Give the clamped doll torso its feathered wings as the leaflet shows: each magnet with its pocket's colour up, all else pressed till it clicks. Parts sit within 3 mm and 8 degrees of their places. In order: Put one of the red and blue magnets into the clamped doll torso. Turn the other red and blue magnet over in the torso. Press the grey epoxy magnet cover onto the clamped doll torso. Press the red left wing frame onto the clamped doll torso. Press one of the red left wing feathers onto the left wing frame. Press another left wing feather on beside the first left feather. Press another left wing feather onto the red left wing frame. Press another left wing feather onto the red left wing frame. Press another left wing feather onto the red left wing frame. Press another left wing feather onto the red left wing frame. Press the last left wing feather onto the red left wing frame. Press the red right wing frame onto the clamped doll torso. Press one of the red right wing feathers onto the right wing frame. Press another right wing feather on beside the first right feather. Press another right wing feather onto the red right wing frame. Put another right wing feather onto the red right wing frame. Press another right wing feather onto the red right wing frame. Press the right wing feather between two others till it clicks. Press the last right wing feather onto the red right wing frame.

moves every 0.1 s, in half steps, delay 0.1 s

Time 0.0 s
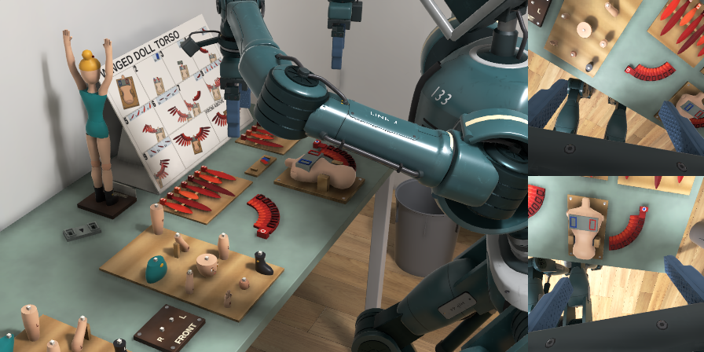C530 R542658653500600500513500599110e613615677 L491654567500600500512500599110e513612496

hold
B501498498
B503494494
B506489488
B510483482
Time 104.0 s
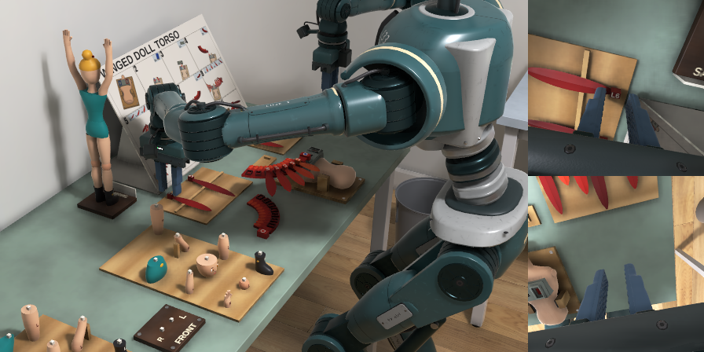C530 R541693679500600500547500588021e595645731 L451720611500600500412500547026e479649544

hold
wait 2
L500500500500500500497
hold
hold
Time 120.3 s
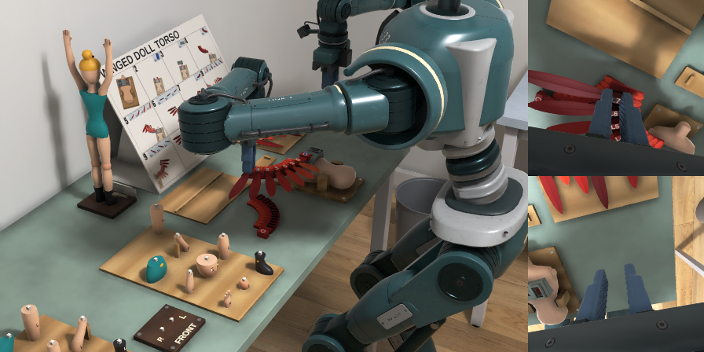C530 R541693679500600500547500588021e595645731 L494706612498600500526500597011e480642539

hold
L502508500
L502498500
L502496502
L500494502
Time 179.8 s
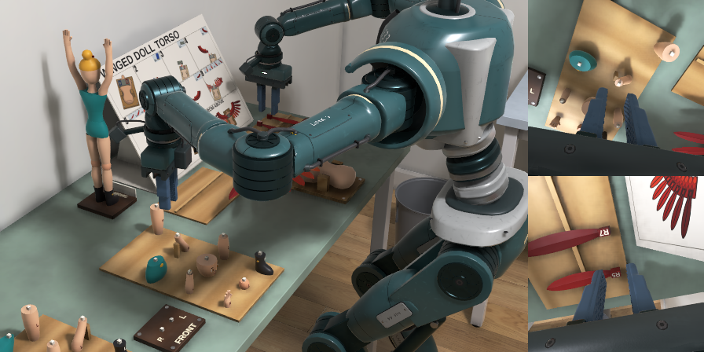C530 R505719711500600500412500547025e577647725 L459693558500600500527500596022e504638497

R505512507
R503514504
R502512502
hold
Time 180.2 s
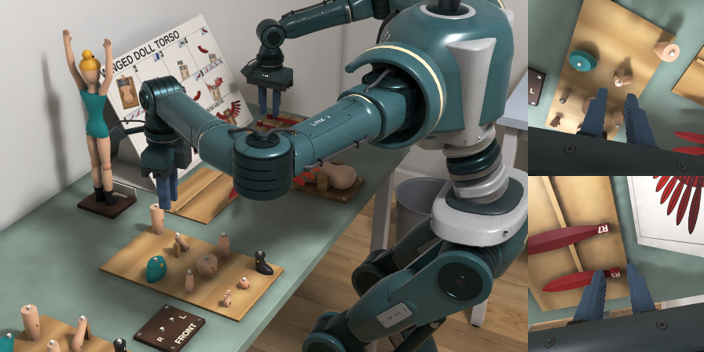C530 R506722712500600500412500547025e578648725 L459693558500600500527500596022e504638497

hold
hold
R500500500500500500497
hold
R500500500500500500497
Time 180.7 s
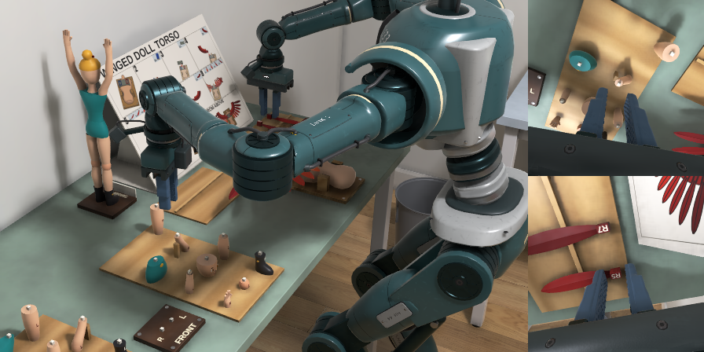C530 R506722712500600500412500547023e578648725 L459693557500600500527500596022e504638497

hold
R500500500500500500497
hold
R500500500500500500497
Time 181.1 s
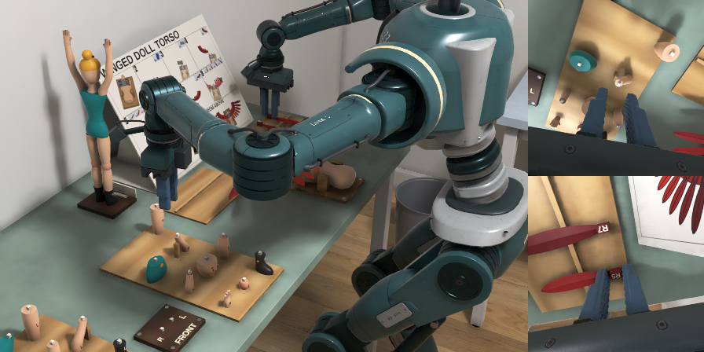C530 R506722712500600500412500547017e578648725 L459693557500600500527500596022e504638497

hold
R500500500500500500497
hold
R500500500500500500497
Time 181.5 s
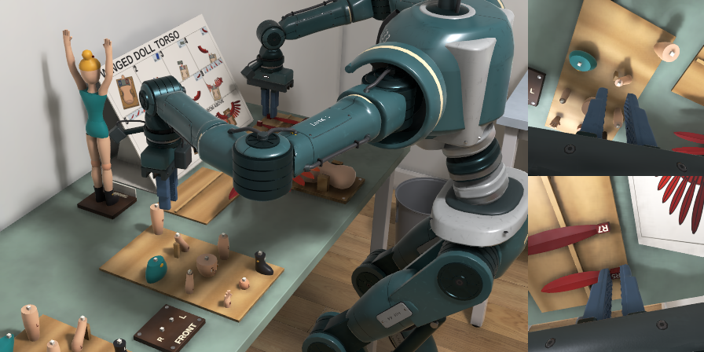C530 R506722712500600500412500547012e578648725 L459693558500600500527500596022e504638497

hold
R500490500
R500476500
R503462496500498500500
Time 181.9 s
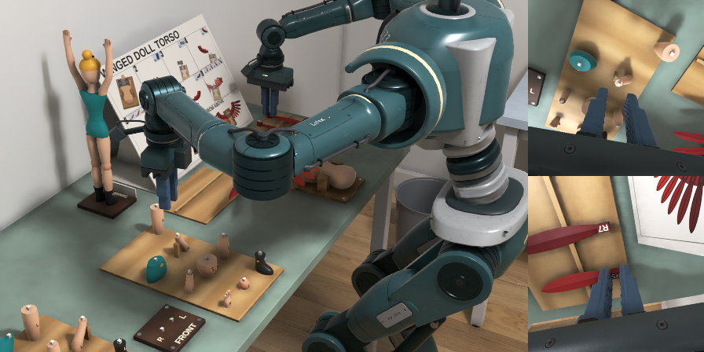C530 R506721712500600500412500547011e578648726 L459693558500600500527500596022e504638497

R508454487500492500500
R513446480500488500500
R519440473500484500500
R522442469500482498500
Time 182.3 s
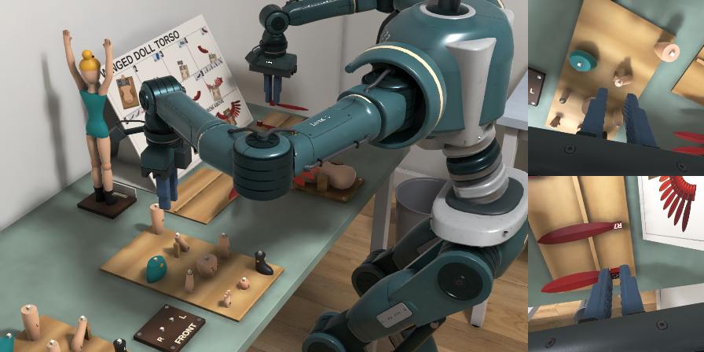C530 R508710709499600500409500541011e580644727 L459693557500600500527500596022e504638497

R525454464500478498500
R527470460500474500500e509478505
R532484453500470500500e508486503
R535494447500468498500
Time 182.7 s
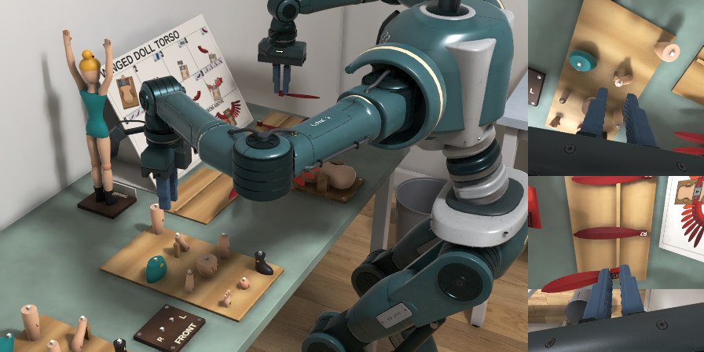C530 R514701700500600500403500524011e583639728 L459693558500600500527500596022e504638497

R539500442500466500500
R540502440500464500500
R540500440500464498500
R541500442500464498500
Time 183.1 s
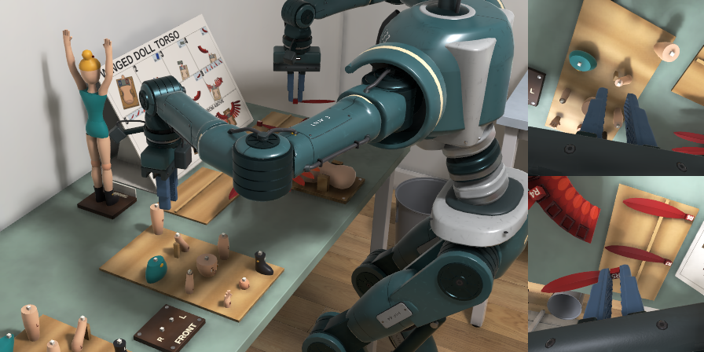C530 R522700687500600500400500497011e584639729 L459693558500600500527500596022e504638497

R537502445498466500500
R535502449498468500500
R532500453500472498500e485494494
R525500460500476498500
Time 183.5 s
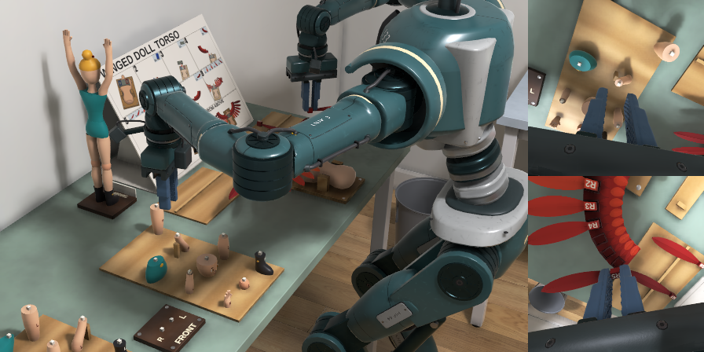C530 R530700675500600500404500471011e583640729 L459693558500600500527500596022e504638497

R520502469500480500500
R515508478500486500500
R510512487498492500500
R505512491498496500500
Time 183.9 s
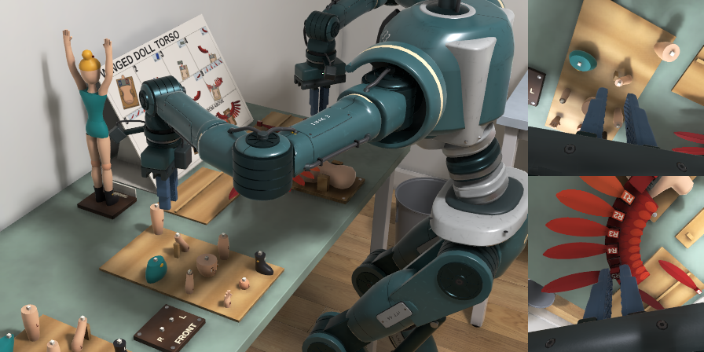C530 R534701669500600500409500459011e581639728 L459693557500600500527500596022e504637497

hold
hold
hold
R498504500499498496494
R498510500499498494494
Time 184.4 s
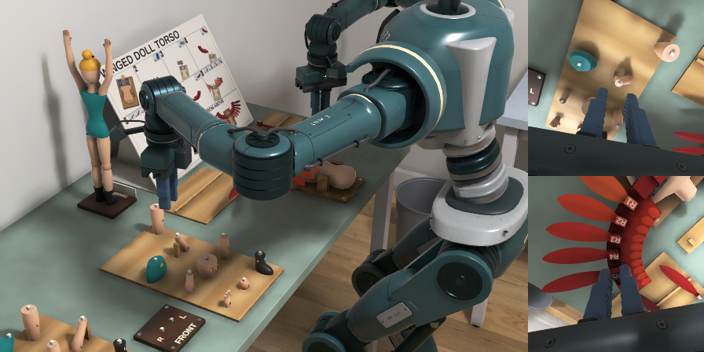C530 R535702668500600499409500458011e581640727 L459693557500600500527500596022e504637497

R498510500499498496494
R500506500
R500506500
R500508500
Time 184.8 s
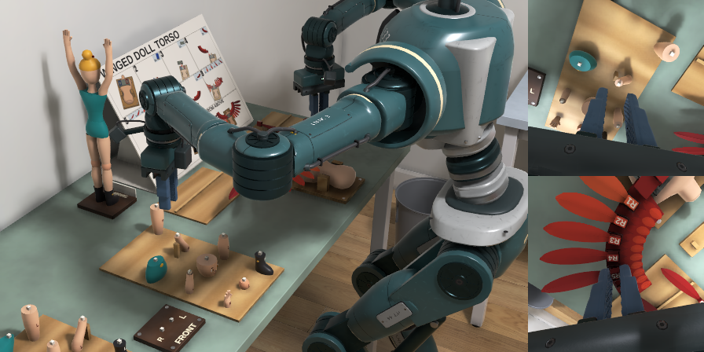C530 R535704668503600499410502456011e579641727 L459693558500600500527500596022e504637497

R500510500
R500514500
R500520500
R500524500
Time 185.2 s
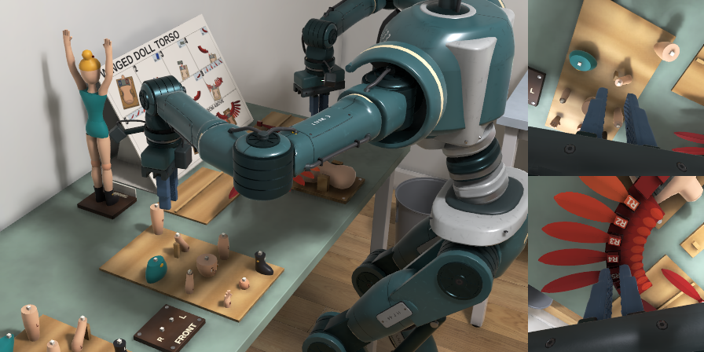C530 R535705668502600499410502456010e579642727 L459693557500600500527500596022e504637497

hold
hold
R500512498
R500504498
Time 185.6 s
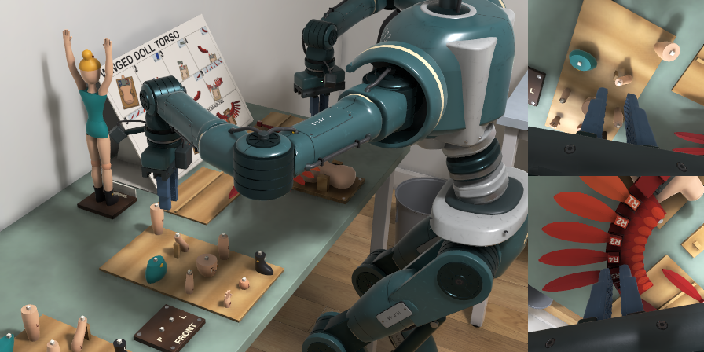C530 R535705668502600499410502456010e579642727 L459693557500600500527500596022e504637497

R498500498
R498500498
R498500498
hold
hold
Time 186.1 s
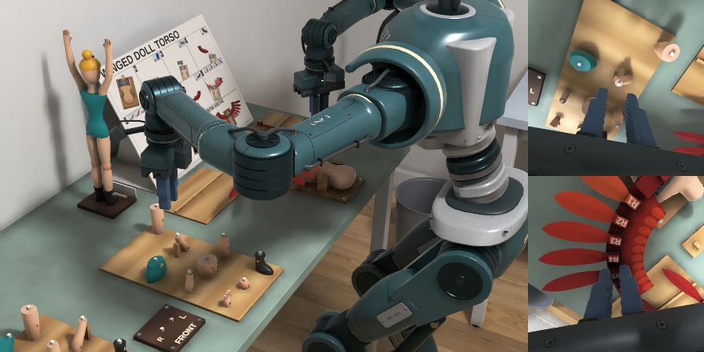C530 R535705668503600499410502456010e579642727 L459693558500600500527500596022e504637497

R500492498
R500486498
R500488500
hold
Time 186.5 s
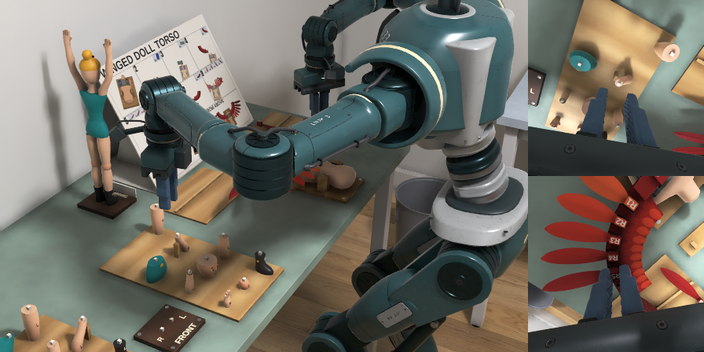C530 R535703668503600499410502456010e579641727 L459693557500600500527500596022e504637497

hold
hold
R500504502500502498500
R500506502497502496500
R500506500
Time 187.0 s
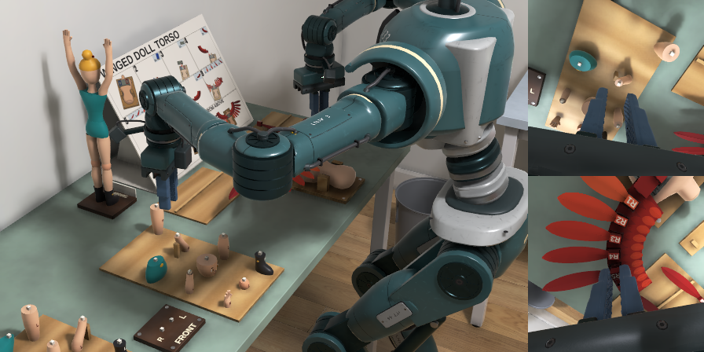C530 R535703668504600498410503457010e580641727 L459693557500600500527500596022e504637497

R498504500
R500506500
R500508500
R500512500500502500500
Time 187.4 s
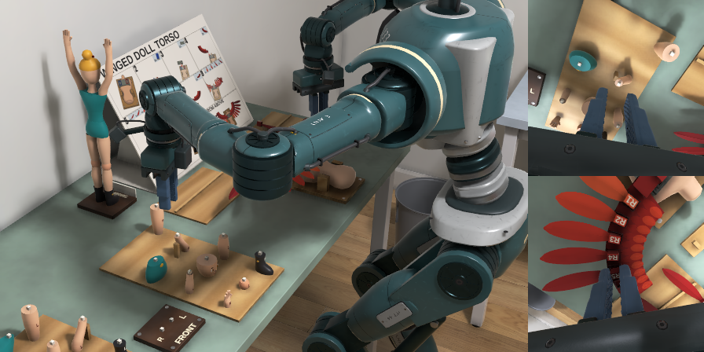C530 R535705668504600498410503457010e580642727 L459693557500600500527500596022e504637497

R500514500
R500518500
R500522500
R500522500
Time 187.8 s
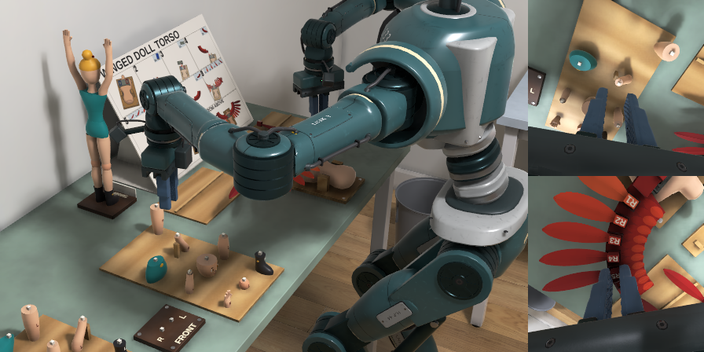C530 R535706668504600498409503458010e580642727 L459693557500600500527500596022e504637497

R500520500
R500512500
R500502500
R500498500
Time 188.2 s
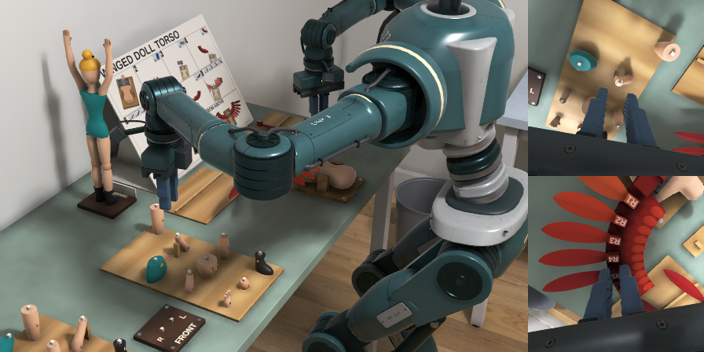C530 R535706668504600498409503458010e580643727 L459693557500600500527500596022e504637497

R498496500
hold
hold
hold
R500498500500500500515
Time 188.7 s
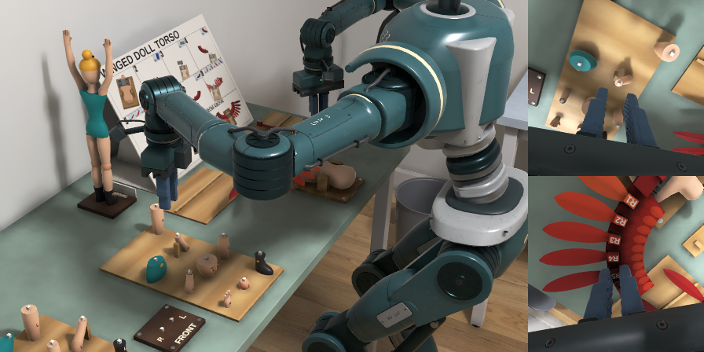C530 R535705668505600498409503458010e580642727 L459693558500600500527500596022e504637497

hold
R500500500
hold
R500494500
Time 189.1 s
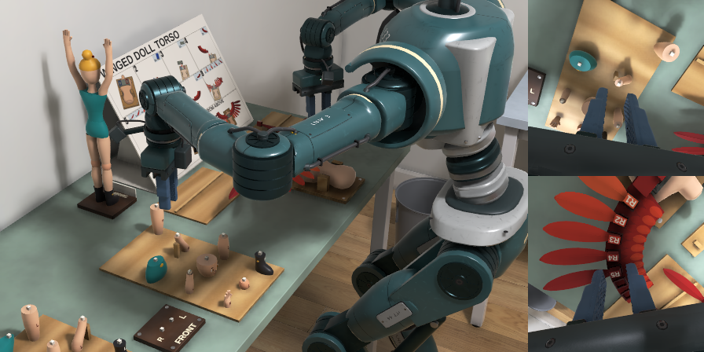C530 R535705668505600498409503458025e580642727 L459693557500600500527500596022e504637497

R498480500
R494474503500504502500
R488482504500508502500e498484500
R478492505500512500500
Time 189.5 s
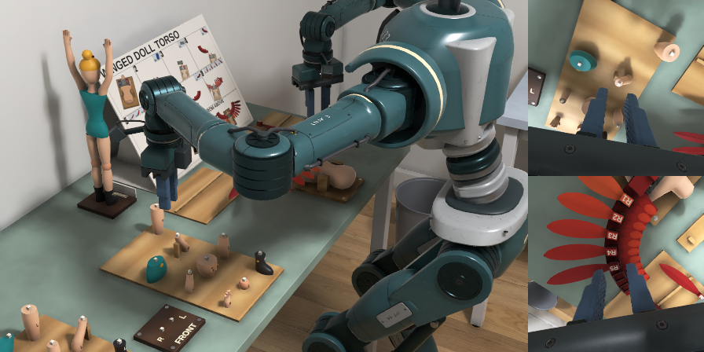C530 R534701669504600498409502460025e580641727 L459693557500600500527500596022e504637497

R469498506500518500500
R459500512500522502500
R453502512502526502500
R448504515502532500500
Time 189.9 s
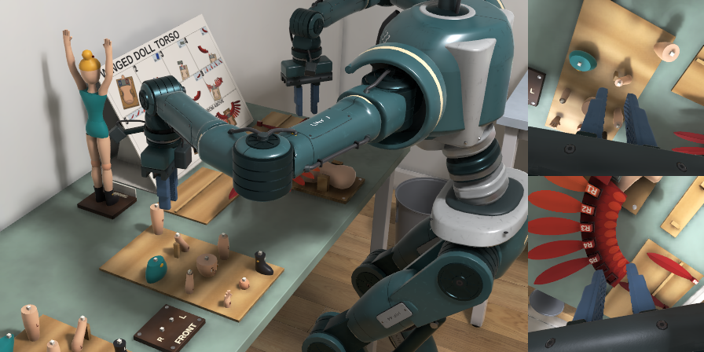C530 R526700671503600497404502473025e577639726 L459693558500600500527500596022e504638497

R442504516502534502500
R440504516502536502500
R440504516500536502500
R440504516500534502500
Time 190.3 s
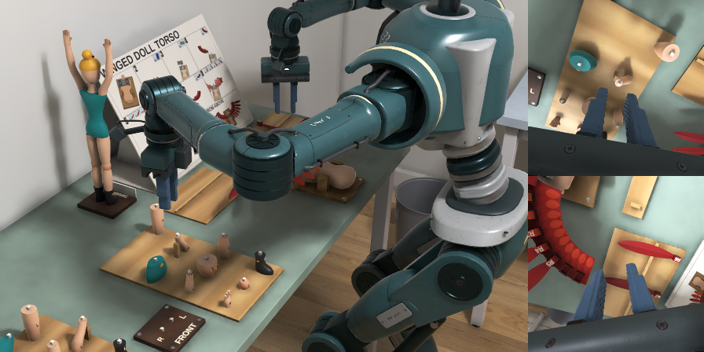C530 R513701674502600498400502500025e571640723 L459693557500600500527500596022e504638497

R440502516502534502500e467496478
R442508516502534502500e469496478
R442520516502534502500
R450536515502530502500
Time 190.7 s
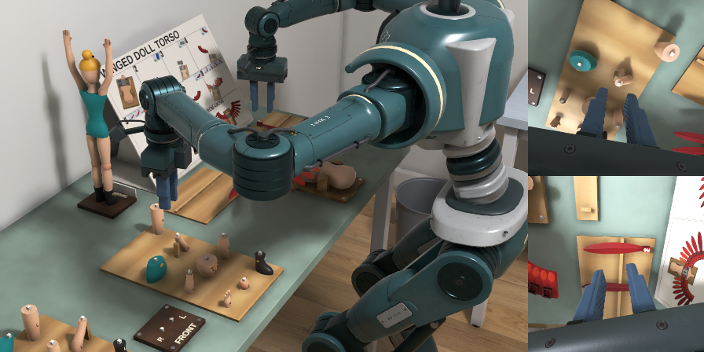C530 R500703678501600499404502527025e564640718 L459693557500600500527500596022e504638497

R457546512502526502500
R465548511502520502500
R473544508500514502500
R482540504500510502500
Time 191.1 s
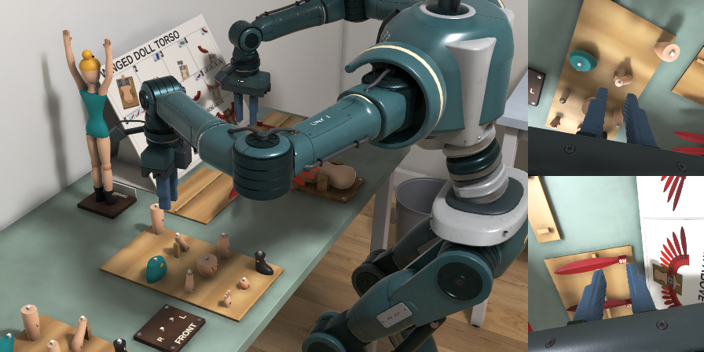C530 R491713681501600500410501544025e558645713 L459693557500600500527500596022e504638497

R492534503
R498522500500502500500
R500508500
hold
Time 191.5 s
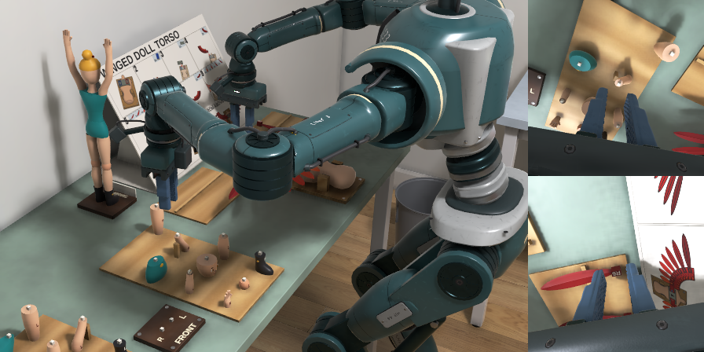C530 R489719681501600500412501547025e557649711 L459693558500600500527500596022e504638497

hold
R502508502
R503514506
R503518506500502502500
R500514502
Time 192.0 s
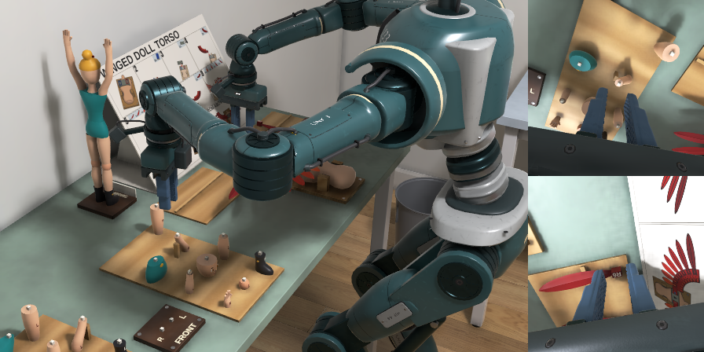C530 R490720682501600500412501547025e557650711 L459693557500600500527500596022e504638497

R500508500500500500500
hold
hold
hold
hold
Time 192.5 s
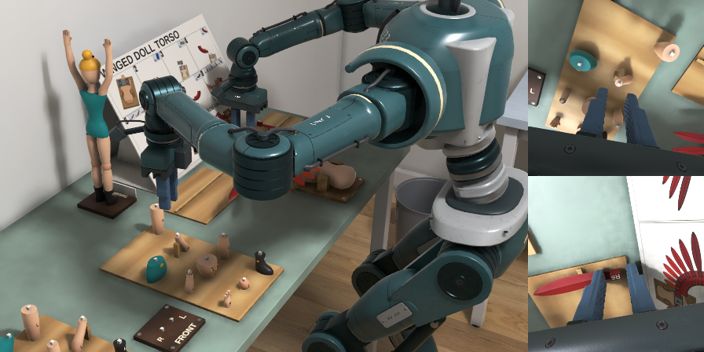C530 R490723682500600500412500548025e557651711 L459693557500600500527500596022e504638497

R502502500
hold
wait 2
R500502500500500500497
hold
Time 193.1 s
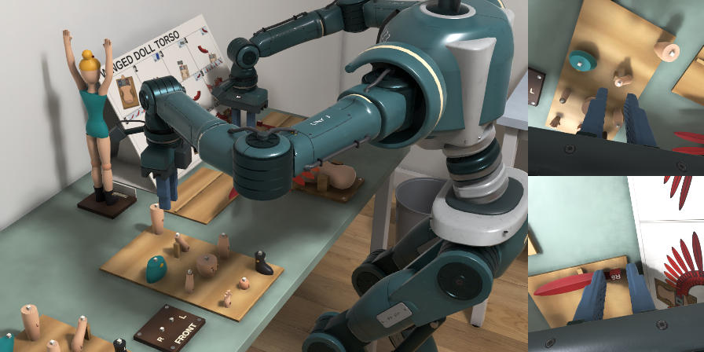C530 R490723682500600500412500548025e557651711 L459693557500600500527500596022e504638497

hold
R500502500500500500497
hold
R500502500500500500497
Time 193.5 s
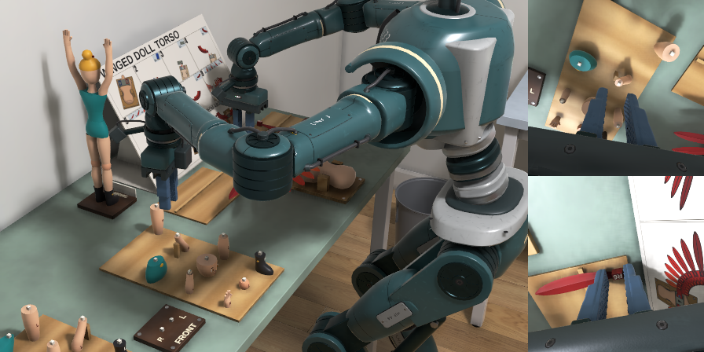C530 R490723682500600500412500548019e557651711 L459693557500600500527500596022e504638497

hold
R498502500500500500497
hold
R500502500500500500497
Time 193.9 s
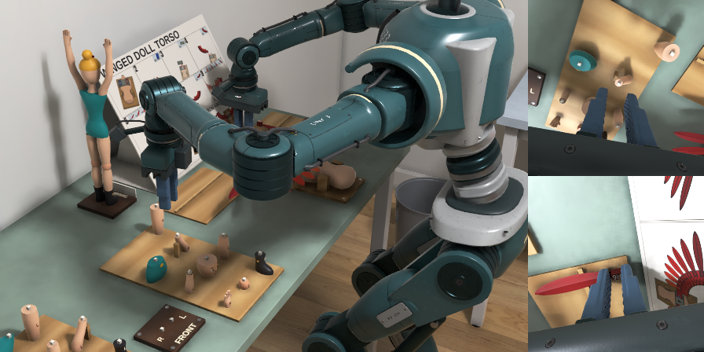C530 R490723682500600500412500548014e557651711 L459693557500600500527500596022e504638497

hold
R500502500500500500497
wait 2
R500494500
R500478500
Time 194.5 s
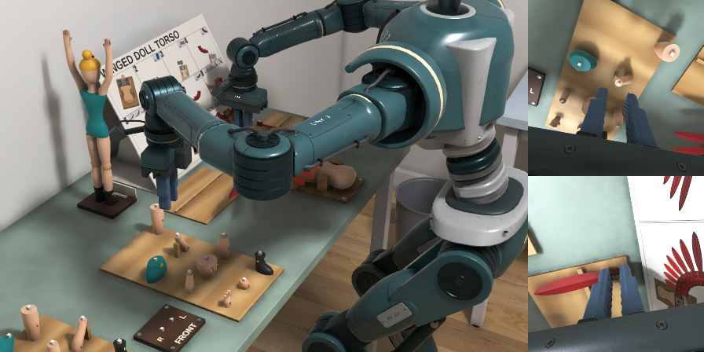C530 R490723682500600500412500548011e557651711 L459693557500600500527500596022e504638497

R500458500e503472508
R500442500
R500434500
R502434500
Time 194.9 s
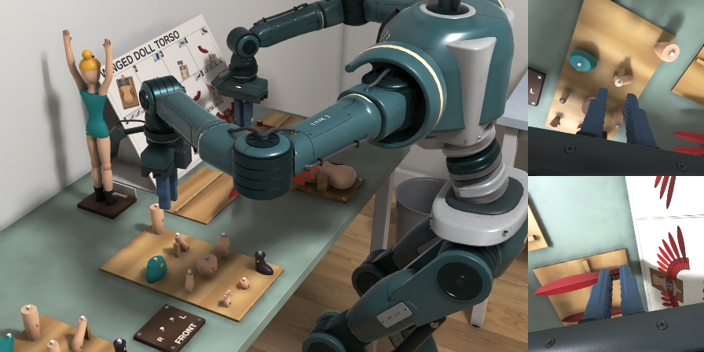C530 R490714682500600500412500548011e557646712 L459693558500600500527500596022e504637497

R504444499500498500500
R508460499500492500500
R516474496500488500500
R524488495500484500500
